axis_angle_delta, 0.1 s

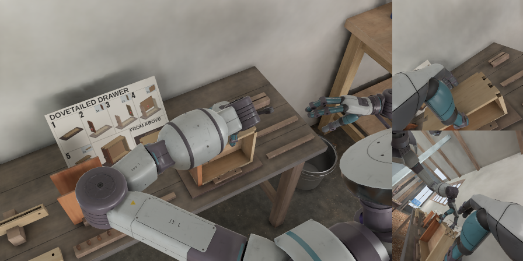R 505 -229 266, 35 74 -57, 17 55 82, 110, tips 21 -8 153, 30 123 155, 6 123 155. L 648 58 224, 1 1 -100, -100 0 -1, 84, tips 22 -6 154, 30 -110 155, 6 -110 154. Base. Camera -43 493 1266, 56 -26 -79, -46 -89 -3

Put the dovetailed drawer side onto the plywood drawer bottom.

right position: 0.0 0.0 0.0; thumb: 0.0 0.0 0.0; index: 0.0 0.0 0.0; middle: 0.0 0.0 0.0
left position: 0.0 0.0 -0.3; rotation: 0.63 -0.53 -0.57 0.9; gripper: 6.9; thumb: 0.2 -3.1 -0.2; index: 0.0 2.1 -0.1; middle: 0.0 1.2 -0.1
